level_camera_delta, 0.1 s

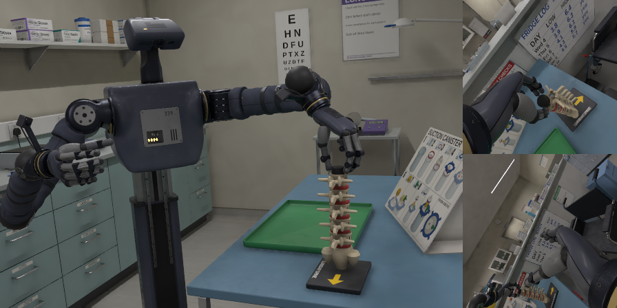R -276 138 960, 98 -17 1, 3 9 -100, 96, tips 15 -12 123, 21 106 124, 4 106 125, -13 107 122, -28 104 102. L 228 230 1061, 0 100 0, -72 0 69, 35, tips 15 -22 124, 23 -71 126, 7 -72 125, -10 -40 66, -21 -40 59. Camera 492, -1 17 99, 100 7 0

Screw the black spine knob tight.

R499500499 L499500500500500500492t500493500i501504500m500507500r500500500l500500500
